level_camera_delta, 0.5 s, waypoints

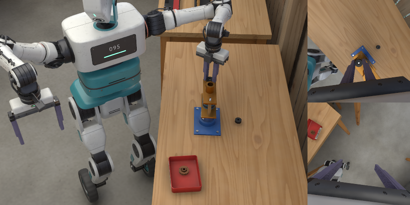R -405 1108 984, 0 100 0, -89 0 -45, 128. L 218 1270 1427, 0 100 0, 83 0 -56, 28. Camera 2301, -2 70 71, 100 2 0

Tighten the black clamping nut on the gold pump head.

R500500500500500500500 L500500499500592500472
